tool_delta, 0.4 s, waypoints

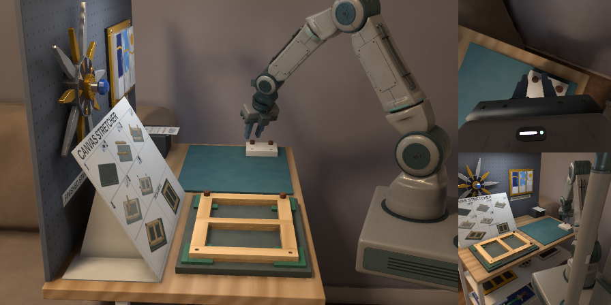R 85 526 1670, -19 88 43, 91 0 41, 28. Camera 1386, 1 33 94, 100 -2 0

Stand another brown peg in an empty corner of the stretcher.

R493500513
